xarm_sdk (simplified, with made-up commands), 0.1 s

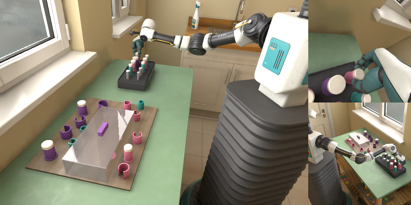R 407 -760 118, 0 1 -100, 29 -96 -1, 23, tips 16 25 124, 24 63 125, 6 64 125, -10 43 56, -22 41 51. Base. Camera 673 548 616, -24 -80 -55, -96 26 5
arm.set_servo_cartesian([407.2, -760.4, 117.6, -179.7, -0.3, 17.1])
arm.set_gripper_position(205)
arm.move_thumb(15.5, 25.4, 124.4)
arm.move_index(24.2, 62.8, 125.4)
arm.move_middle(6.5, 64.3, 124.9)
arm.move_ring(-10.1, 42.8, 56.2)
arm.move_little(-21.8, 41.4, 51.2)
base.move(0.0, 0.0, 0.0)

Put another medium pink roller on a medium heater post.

arm.set_servo_cartesian([406.8, -760.0, 110.3, -179.7, -0.3, 17.1])
arm.set_gripper_position(74)
arm.move_thumb(16.8, 38.2, 121.4)
arm.move_index(22.4, 55.8, 123.6)
arm.move_middle(6.3, 59.7, 123.3)
arm.move_ring(-10.2, 43.1, 56.0)
arm.move_little(-21.3, 40.7, 51.3)
base.move(0.0, 0.1, 0.0)
